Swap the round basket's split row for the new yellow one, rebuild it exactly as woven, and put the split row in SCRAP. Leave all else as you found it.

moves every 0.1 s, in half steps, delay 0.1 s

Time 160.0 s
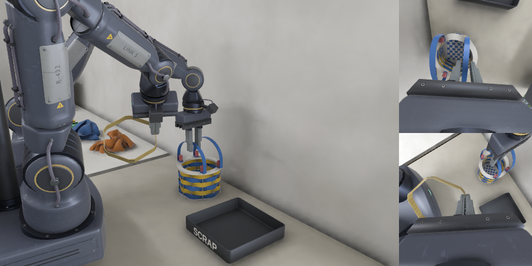C518 R468574481490583554598500519000e440487390 L495606522499600500421500438021e430506522

L523534468501498498500
L516524476
L509512486
hold
L498498499498500499500
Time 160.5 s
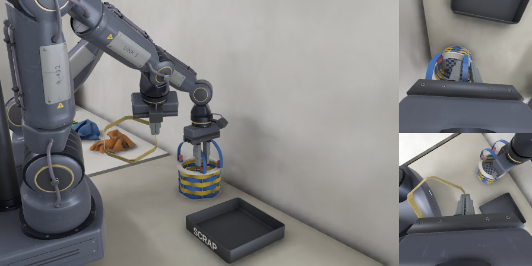C518 R469574481490583554598500519000e440487390 L500613516500600501422500438021e435511519

L497498501
hold
L497500501500500500489
L497502501
hold
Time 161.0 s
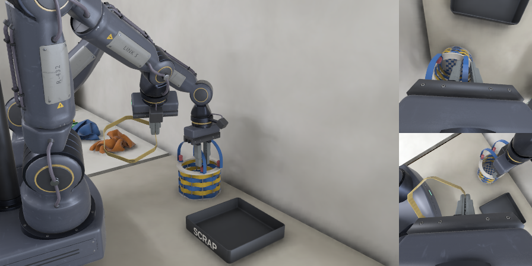C518 R468574481490583554598500519000e440487390 L500613516500600500422500438021e435511520

hold
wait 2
L498504499
L498510499
L496518499
L496524501
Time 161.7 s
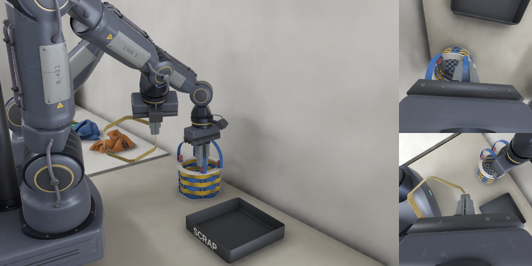C518 R468574481490583554598500519000e440487390 L501614516500600500422500438012e436511520

L497530501
L497536503
L495538503
hold
hold
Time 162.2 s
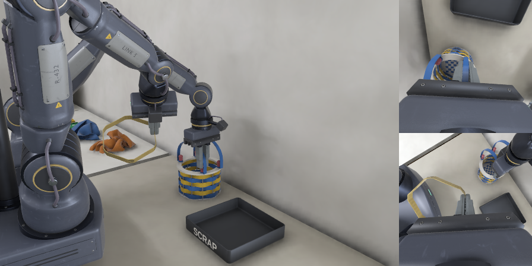C518 R468574481490583554598500519000e440487390 L501615516501600500422500438012e436512520

L495526503
L495516503
L497508503
L497500501
L497498501
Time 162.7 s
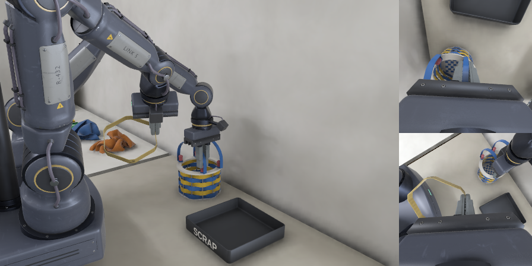C518 R469574481489583554598500519000e440487390 L500615516500600499422500438012e436512520

hold
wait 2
L496500501500500500509
hold
hold
L498500499
